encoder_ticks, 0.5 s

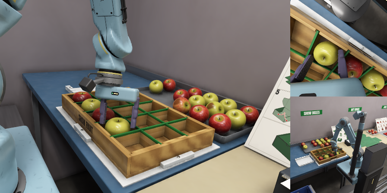R joints -26 29 -2 136 -18 35 -21, 345 110 65, -19 -19 -96, -70 71 0, 68. Torso joints 485. Base. Camera 106 -357 299, 58 75 -30, 80 -59 8
1752,2377,2027,3593,1844,2442,1813,68,485,0,0,2048

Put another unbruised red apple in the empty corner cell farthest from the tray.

1821,2358,2003,3508,1814,2437,1756,72,485,0,0,2048
